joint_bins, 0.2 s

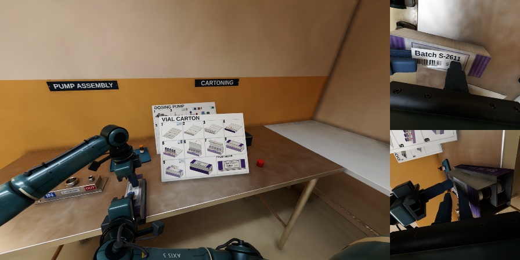R joints 33 -4 -69 106 -36 -94 -28, 461 81 79, 94 0 -33, -33 0 -94, 14. L joints 77 20 -68 77 77 -98 -37, 538 77 72, 1 -10 -99, 100 1 1, 0. Torso joints 358. Base. Camera 117 -28 460, 87 -28 -41, -31 -95 0

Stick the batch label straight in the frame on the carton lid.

126 127 126 133 126 123 126 32 128 128 128 128 128 128 128 0 128 128 128 128
